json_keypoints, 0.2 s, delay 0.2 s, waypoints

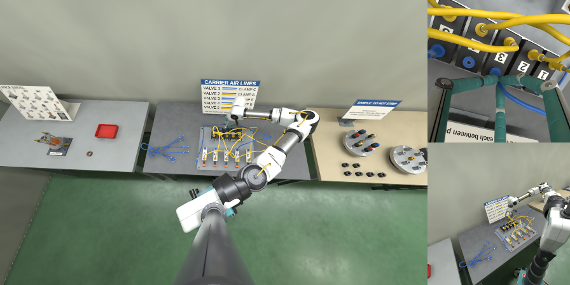R 443 -373 109, 6 15 -99, 57 81 16, 2, tips 0 -8 199, 5 6 199, -4 6 199. Base. Head -28 69. Camera 22 -35 1139, 32 -16 -93, -46 -89 0
{"arm": {"points": [436.4, -391.0, 227.3, 437.0, -382.1, 107.2, 449.8, -364.0, 110.7], "thumb": [0.0, -7.8, 199.3], "index": [5.2, 5.7, 199.1], "middle": [-4.3, 5.9, 198.8]}, "base": [0.0, 0.0, 0.000], "head": [-0.482, 1.200]}

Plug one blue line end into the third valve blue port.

{"arm": {"points": [435.5, -392.4, 215.8, 429.6, -391.0, 94.1, 453.3, -357.6, 100.4], "thumb": [0.0, 11.6, 191.5], "index": [-18.2, -10.0, 188.1], "middle": [16.7, -9.6, 187.7]}, "base": [0.0, -0.1, 0.000], "head": [-0.478, 1.200]}
